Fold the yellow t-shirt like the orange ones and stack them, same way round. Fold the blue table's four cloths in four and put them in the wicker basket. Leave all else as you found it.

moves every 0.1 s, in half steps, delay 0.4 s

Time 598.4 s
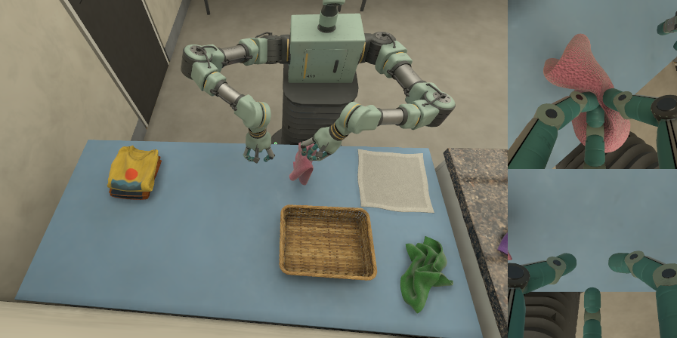C560 R487719389500600500418500557037t500474646i523513646m477513646e439647440 L533711383453588504412453508004t500520644i504502647m495501647e628671397

hold
hold
hold
hold
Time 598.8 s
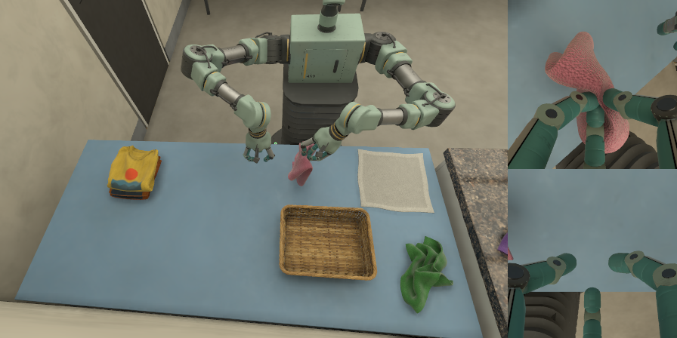C560 R487719389500600500418500557037t500474646i523513646m477513646e439647440 L533711383453588504412453508004t500520644i504502647m495501647e628671397

hold
hold
hold
hold
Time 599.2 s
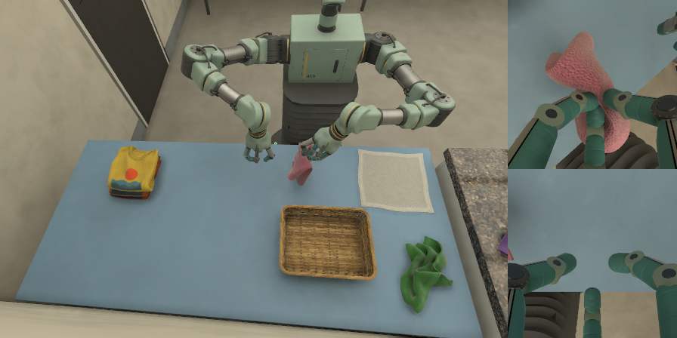C560 R487719389500600500418500557037t500474646i523513646m477513646e439647440 L533711383453588504412453508004t500520644i504502647m495501647e628671397

hold
hold
hold
hold
